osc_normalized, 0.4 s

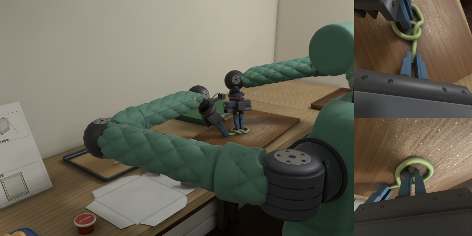R 666 -275 33, -29 13 -95, -42 -91 0, 9. L 670 -188 34, -21 -53 -82, -93 38 0, 9. Camera -317 882 599, 73 -60 -32, -64 -77 -2

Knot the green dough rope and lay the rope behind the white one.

[0.001, -0.002, 0.040, 0.000, 0.000, 0.000, 0.87, -0.005, 0.001, 0.014, 0.000, 0.000, 0.000, 0.86]
